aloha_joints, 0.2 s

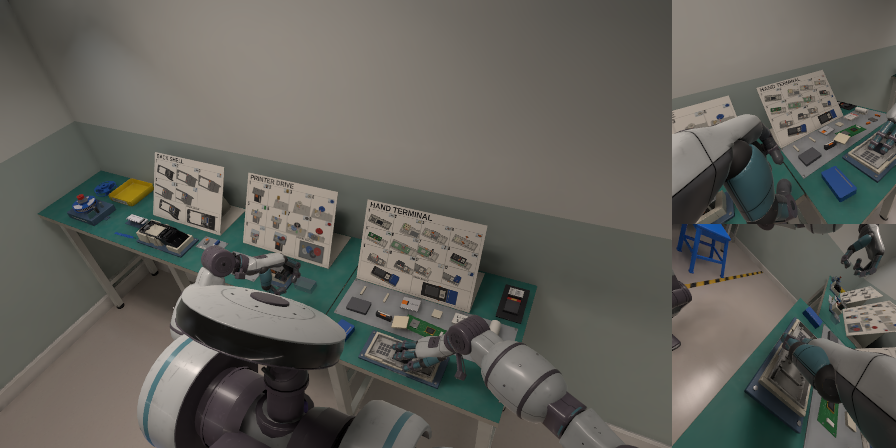R joints 74 53 -72 117 72 -56 -37, 571 -109 12, 19 -10 -98, -2 99 -10, 36, tips 72 128 91, 38 177 120, 7 192 123. L joints 22 36 25 125 71 -86 4, 551 370 189, 4 -40 -92, -96 25 -15, 14, tips 24 -34 133, 26 -82 135, 9 -54 93. Torso joints 474. Base. Camera -170 -356 1259, 63 44 -64, 47 -87 -13
[0.381, 0.633, 0.438, 2.179, 1.236, -1.493, 0.075, 0.12, 0.024, -0.034, 0.133, 0.026, -0.082, 0.135, 0.009, -0.054, 0.093, 1.288, 0.917, -1.262, 2.036, 1.255, -0.975, -0.654, 0.30, 0.072, 0.128, 0.091, 0.038, 0.177, 0.120, 0.007, 0.192, 0.123, 0.474, 0.000, 0.000, 0.000]

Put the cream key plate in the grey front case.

[0.382, 0.633, 0.438, 2.179, 1.235, -1.493, 0.075, 0.12, 0.025, -0.035, 0.133, 0.026, -0.083, 0.135, 0.009, -0.054, 0.092, 1.293, 0.915, -1.263, 2.039, 1.249, -0.987, -0.643, 0.29, 0.072, 0.128, 0.091, 0.038, 0.177, 0.119, 0.006, 0.187, 0.128, 0.474, 0.000, 0.000, 0.000]
